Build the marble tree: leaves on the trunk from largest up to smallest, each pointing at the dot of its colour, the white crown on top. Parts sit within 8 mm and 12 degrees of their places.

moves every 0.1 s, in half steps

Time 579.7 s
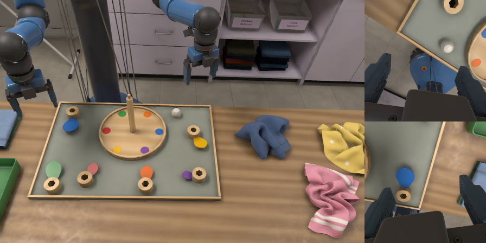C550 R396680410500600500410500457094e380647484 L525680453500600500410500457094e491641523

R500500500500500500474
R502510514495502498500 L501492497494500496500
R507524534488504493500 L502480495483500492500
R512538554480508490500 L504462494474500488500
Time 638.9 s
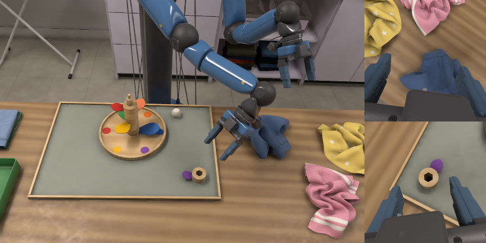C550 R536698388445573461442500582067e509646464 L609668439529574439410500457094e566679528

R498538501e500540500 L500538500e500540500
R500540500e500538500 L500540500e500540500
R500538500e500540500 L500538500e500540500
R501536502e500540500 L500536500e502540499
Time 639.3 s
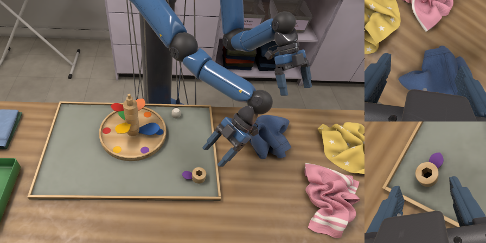C550 R535707388445573461442500582067e509655464 L609678439529573439410500457094e566688528

R501536502e500540500 L499536503e500540500
R500534500e500540500 L499534503e501538497
R500524500e500538500 L500524500e503534492
R500512500e500524500 L500512500e504520494
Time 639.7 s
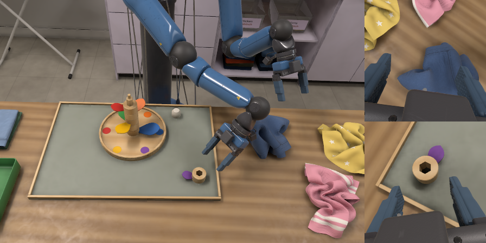C550 R536713388445573461442500582067e509663464 L609684439529574439410500457094e566696527

R498504501
hold
hold
hold
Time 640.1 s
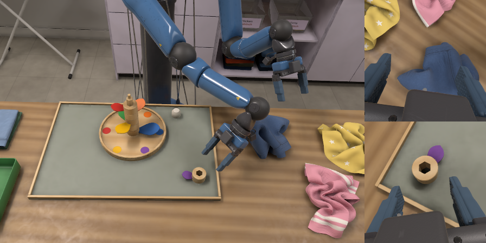C550 R535714388445573461442500582067e509665464 L609685439529573439410500457094e566697527

hold
R481520487
R461536474
R455540470
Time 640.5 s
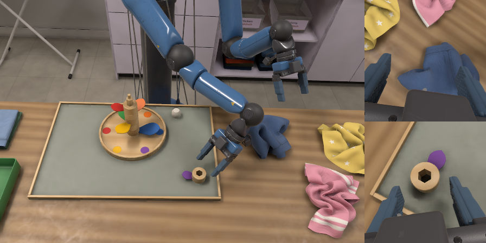C550 R530719384444573461442500582067e506666463 L609685439529574439410500457094e566697527

R461532474500500500486
R471524481
R483516488
R491508495
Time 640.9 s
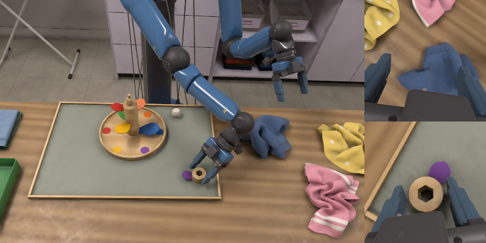C550 R524724380444573461442500582054e503667461 L609685439529574439410500457094e566697527

R497502499 L500500500
hold
R500498500500500500460
R500500500500500500460
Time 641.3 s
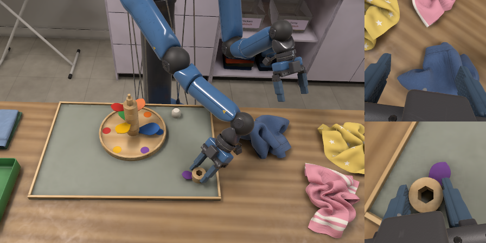C550 R524724380444573461442500582047e503667461 L609685439529574439410500457094e566697527

R500500500500500500490
R500498500500500500490
R500498500500500500490
hold
hold
hold
R501500502
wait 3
R498496501 L500496500
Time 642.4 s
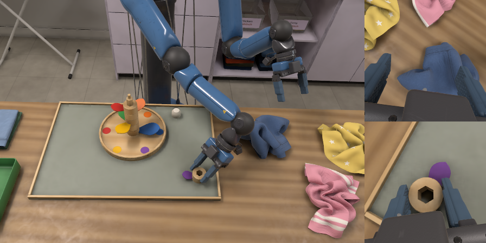C550 R525724380444573461442500582046e503667461 L609685439529574439410500457094e566697527

R498488501e500490500 L500490500e500490500
R500478500e502474499 L500478500e499478503
R500468500e502464499 L499468503e499468503
R499460503e500462500 L499460503e500462500
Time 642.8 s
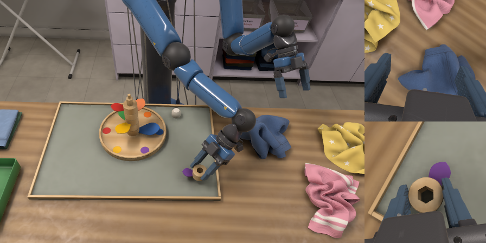C550 R524718380444573461442500582046e503662461 L609679439529574439410500457094e566693527

R498450501e498462501 L498450501e502456495
R500448500e498462501 L500448500e504456494
R500456500e500460500 L500454500e501458497
R500460500e500460500 L500460500e500460500
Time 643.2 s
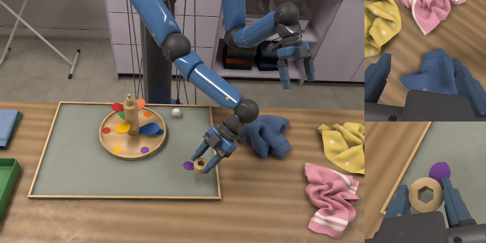C550 R524708380444573461442500582046e503654461 L609669439529574439410500457094e567683526

R500458500e500460500 L500460500e500460500
R501458502e500460500 L500458500e500460500
R499460503e500460500 L500460500e498460501
R498460501e500458500 L498460501e499460503
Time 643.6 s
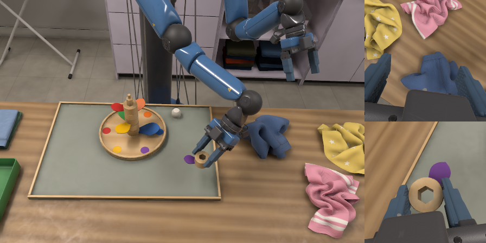C550 R524700380444573461442500582046e503645461 L609661439529573439410500457094e567674526

R500458500e500458500 L498458501e498460501
R500458500e500458500 L500458500e500460500
R500458500e500460500 L500458500e500460500
R500460500e500460500 L501460502e500460500
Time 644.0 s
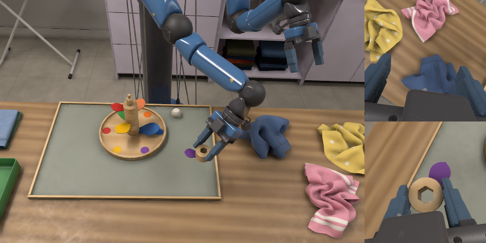C550 R524690380444573461442500582046e503636461 L609650439529574439410500457094e567665526

R500460500e500460500 L501462502e501462502
R498460501e500460500 L500460500e500460500
R498460501e500458500 L498460501e498460501
R500460500e500458500 L498460501e498460501
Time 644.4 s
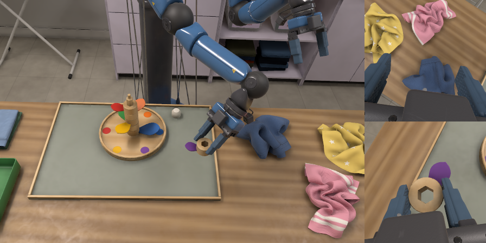C550 R524681380444573461442500582046e503627461 L609642439529574439410500457094e567656526

R500460500e500460500 L500460500e500460500
R501466502e502458499 L500464500e499462503
R501476502e502460499 L500476500e495468509
R500486500e502476499 L500488500e496482506
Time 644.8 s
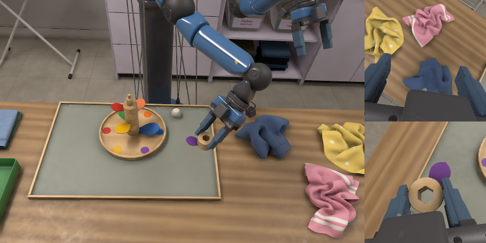C550 R524675380444573461442500582046e503618461 L609635439529573439410500457094e567648527

hold
hold
R500498500
hold
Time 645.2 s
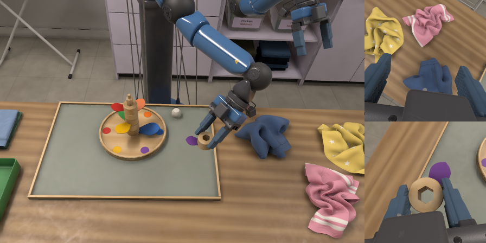C550 R524674380444573461442500582046e503617461 L609635439529574439410500457094e566647527

L499498503
R498488501500496500500 L499498503
R498472501500488500500
R495464503500480500500
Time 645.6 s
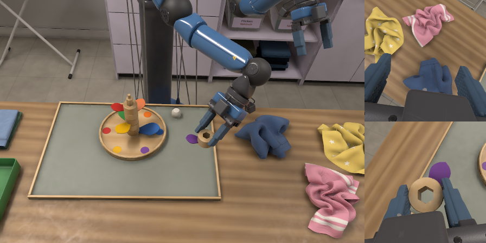C550 R524671380447574458437500578046e501621463 L609635439529574439410500457094e566647527

R489468505498470501500
R485476509498466501500
R481482511500464500500
R479486512500464500500
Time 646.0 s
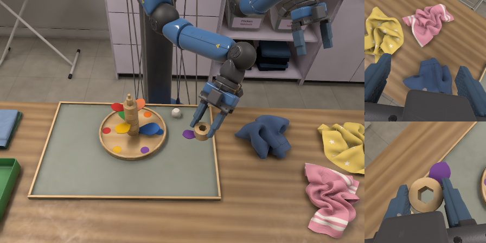C550 R521666382460574445419500559046e492634472 L609635439529574439410500457094e566647527

R478490515500464500500
R476492516500464500500
R475494516498464501500
R475496518498464501500
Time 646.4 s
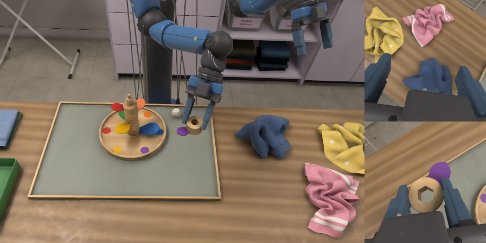C550 R516665385475573437407500537046e481644481 L609635439529574439410500457094e566647527

R474496519500464500500
R470498521500464500500
R469500523500464500500
R470500525500464500500
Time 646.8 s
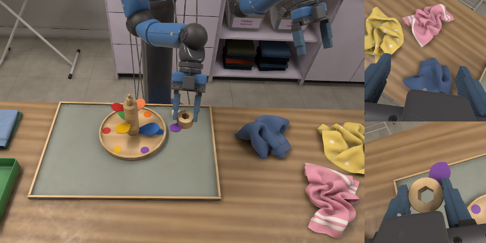C550 R509664391496573432400500507046e470650490 L609635439529574439410500457094e566647527

R469500523500464500500
R467502524500464500500
R466502527500464500500
R465502530500464500500
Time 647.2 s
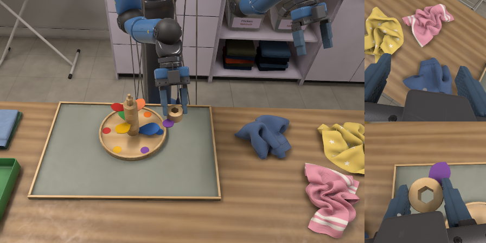C550 R502665397515573434402500479046e461654500 L609635439529574439410500457094e566647527

R465504530500464500500
R463504530501464502500
R462504531501464502500
R462504531500464500500
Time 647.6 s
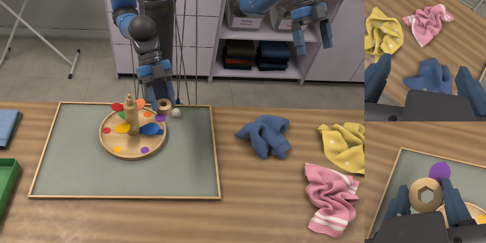C550 R494666404532574441412500453046e455655508 L609635439529574439410500457094e566647527

R460506532500464500500
R459506535498464501500
R458506537500464500500
R456506538500464500500
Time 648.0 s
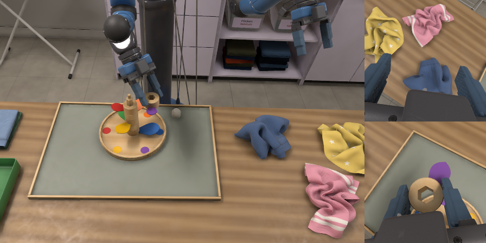C550 R485667412548573451428500430046e453656513 L609635439529574439410500457094e566647527

R455506537500464500500
R453508537500464500500
R452508538500466500500
R453506537501468502500
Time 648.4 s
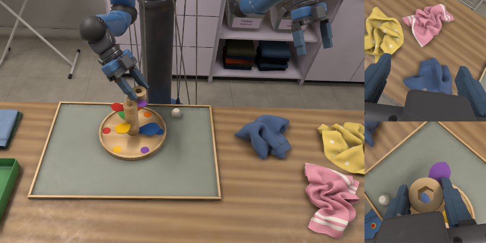C550 R475668420559573465449500414046e452656514 L609635439529574439410500457094e566647527

R458506533501472502500
R464506528501478502500
R473504522501484502500
R483502515500490500500
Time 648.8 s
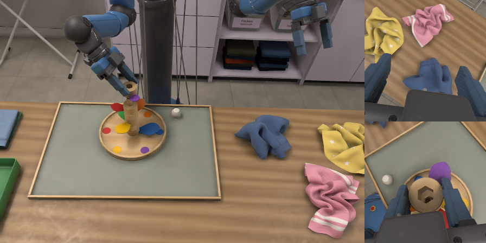C550 R468669426563573475463500407046e452656513 L609635439529574439410500457094e566647527

R492500506500494500500
hold
R500500500
hold
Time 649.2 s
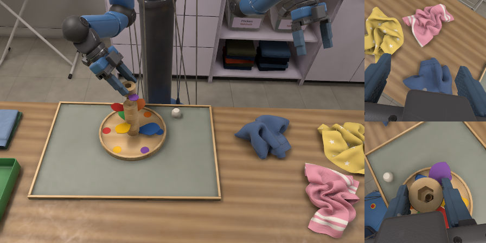C550 R467670426564573476465500406046e451656512 L609635439529574439410500457094e566647527

R501504502
R503512501
R502518499
R502522499
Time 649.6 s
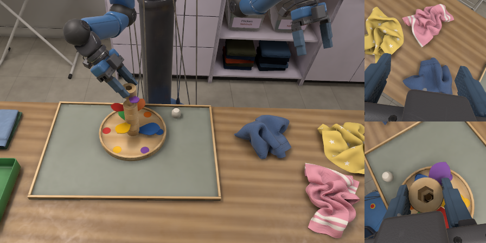C550 R467673426564573476465500406046e452656513 L609635439529574439410500457094e566647527

R500524500
R500522500
R500522500
R498526501
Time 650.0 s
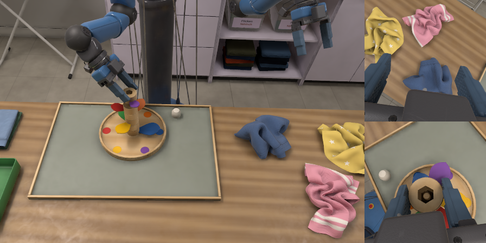C550 R467678426564573476465500406046e452656514 L609635439529573439410500457094e566647527

R501530502
R502528499
R500522500500500500521
hold
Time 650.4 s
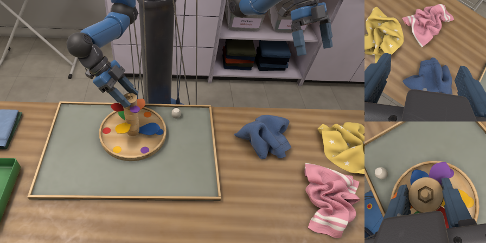C550 R467683426564573476465500407046e453656516 L609635439529574439410500457094e566647527

hold
hold
hold
hold
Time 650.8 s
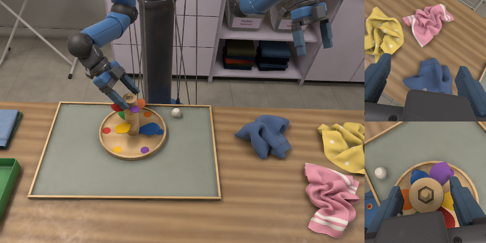C550 R467683426564573476465500407068e453656516 L609635439529574439410500457094e566647527

hold
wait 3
R489482505501500502500
R483464510
R490452511502502504500
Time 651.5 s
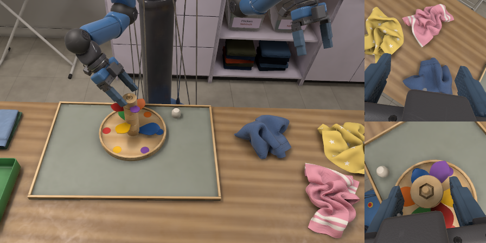C550 R465679428563574476464500407067e453656515 L609635439529574439410500457094e566647527

R504448514
R524454518503500505500
R539466522503502507489
R551484529504502509500
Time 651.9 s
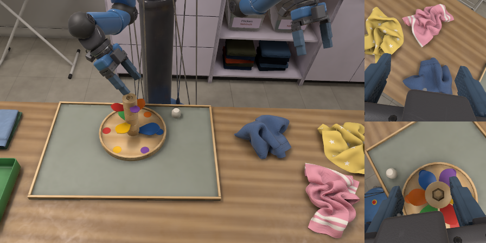C550 R470670431559577476463500407067e453656517 L609635439529574439410500457094e566647527

R557504537504502509500
R560528547505502511500
R559550554507502514500
R552568555508502516500
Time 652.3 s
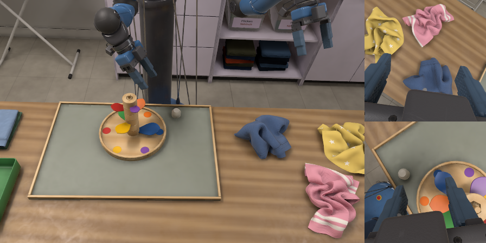C550 R481674439553582478462500408056e452655528 L609635439529574439410500457094e566647527

R547580553505504515500
R541588549505504515500
R537592545507502514500
R535594537506502513500
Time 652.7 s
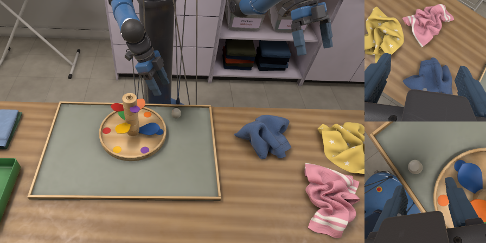C550 R493695451540590482459500409056e445652537 L609635439529573439410500457094e566647527

R532590529505502511500
R526568517503502507500
R518542505502500504500
R509520500501500502500
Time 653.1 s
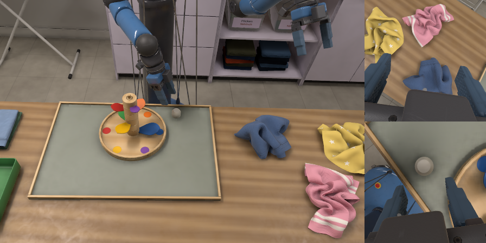C550 R498710455534593484458500409056e442653536 L609635439529574439410500457094e566647527

hold
hold
hold
hold
R514524493
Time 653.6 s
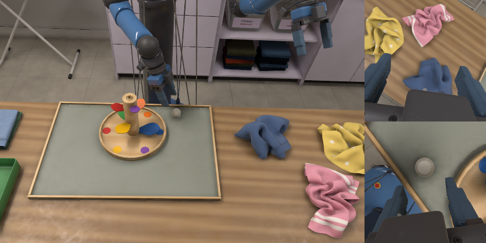C550 R499711455534593484458500409056e442653535 L609635439529574439410500457094e566647527

R527550487
R531554486
R527546487500500500485
R523534492
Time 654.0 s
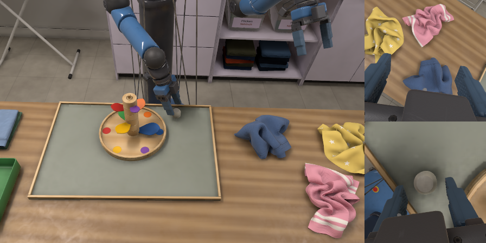C550 R505722452534593484458500409056e444654529 L609635439529574439410500457094e566647527

R515522495
R505510497
R500502500
hold
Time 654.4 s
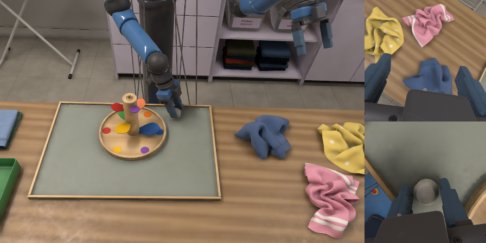C550 R507725451534593484458500409041e445654527 L609635439529574439410500457094e566647527

R500500500500500500460
hold
hold
hold
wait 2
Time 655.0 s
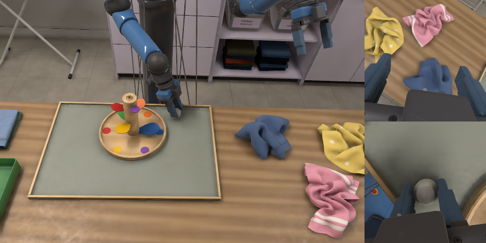C550 R507725451534593484458500409035e445654527 L609635439529574439410500457094e566647527

R497468499500508500500
R493438494500518500500
R487426491500526500500
R481424487500534500500
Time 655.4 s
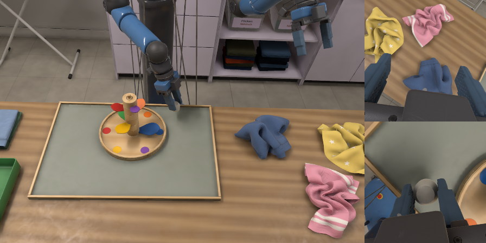C550 R505712450531593479445500417035e443654529 L609635439529574439410500457094e566647527

R474424481500538500500
R470426479500536500500
R467428476500536500500
R461428474500538500500
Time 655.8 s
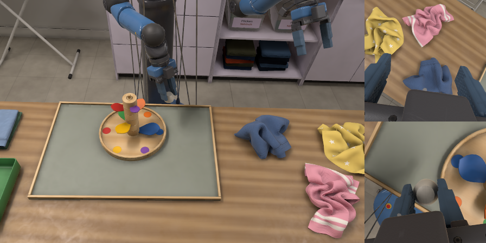C550 R497695445524593471423500436035e443654530 L609635439529573439410500457094e566647527

R458426471501538502500
R452426469501536502500
R445430464500536500500
R439434460500538500500
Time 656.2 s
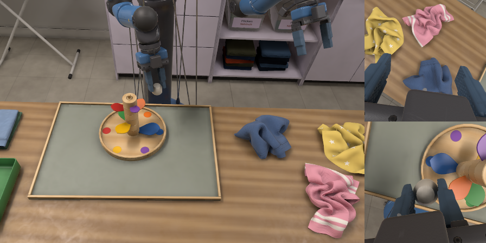C550 R488681439517593467410501457035e447655527 L609635439529573439410500457094e566647527

R431440457501536502500
R429452456501534502500
R435470460498530501500
R444484465498524501500
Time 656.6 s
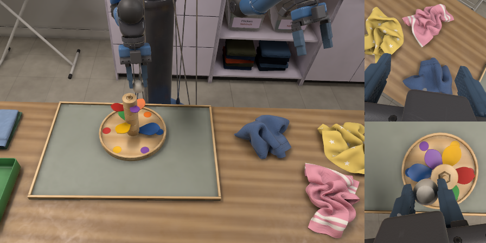C550 R471670430507593463401501483035e451655519 L609635439529574439410500457094e566647527

R456494472501516502500
R468500480501512502500
R484506490
R495508498
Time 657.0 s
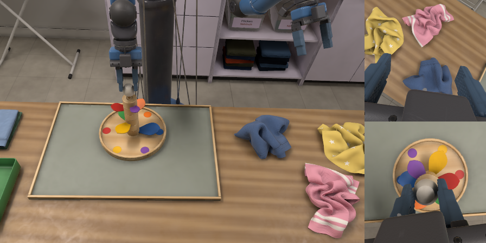C550 R466671426503593464400500491035e452656516 L609635439529574439410500457094e566647527

R500506500
hold
hold
hold
R499500503498500501500
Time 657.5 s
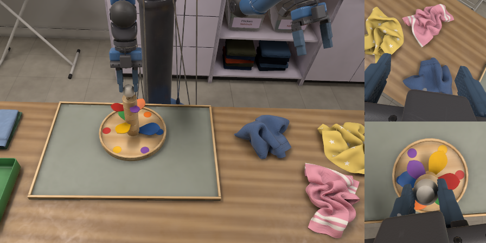C550 R466671426503593463400500491035e452656516 L609635439529574439410500457094e566647527

R499500503496500502500
R499502503
R499504503
R500510500
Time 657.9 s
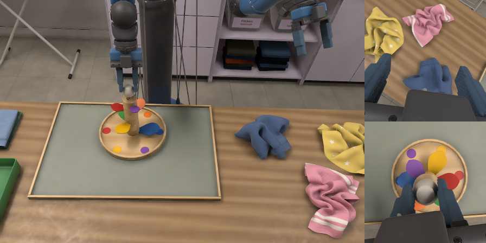C550 R465672426503592462400499491035e452656518 L609635439529574439410500457094e566647527

R500514500
R500510500
hold
hold
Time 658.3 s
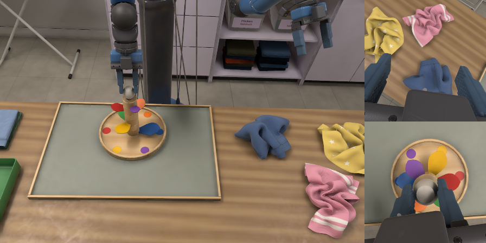C550 R465674426503592462400499491035e452655519 L609635439529573439410500457094e566647527

R500512500
R500520500502500499500
R500524500
R500526500
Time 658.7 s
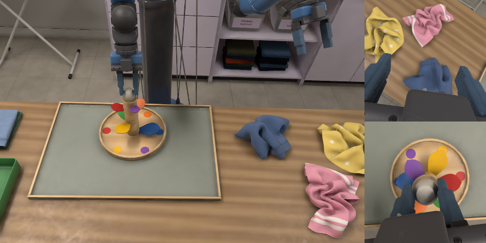C550 R465676426503592461400499491035e452655520 L609635440529573439410500457094e566647527

R500522500
hold
hold
R500508500502500499500
R500500500
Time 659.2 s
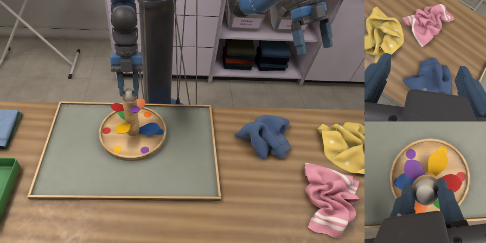C550 R465676426503592461400499491035e451655521 L609635439529573439410500457094e566647527

R500498500500500500500
R500496500
hold
hold
